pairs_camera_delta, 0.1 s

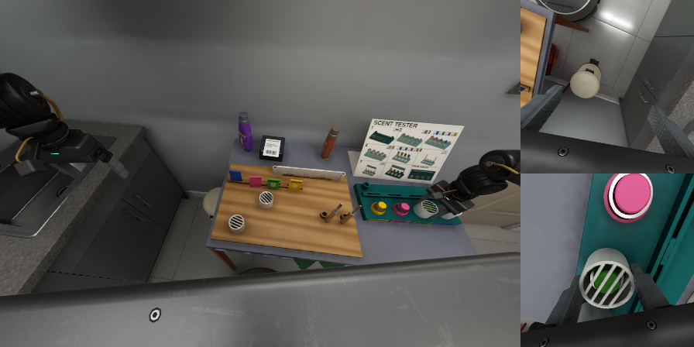R 669 138 694, 0 57 82, -41 -75 52, 57. L -421 1 456, 0 57 82, -100 2 -2, 110. Base. Camera 712, 0 -58 -82

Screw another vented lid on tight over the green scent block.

R: position x=-1 y=+3 z=+5 rotation rx=+0.0 ry=+0.3 rz=+0.4 grip=-10 | L: position x=+1 y=-1 z=+0 rotation rx=-0.1 ry=+0.0 rz=+0.0 | base forward=+0 left=+0 turn_left=+0.0
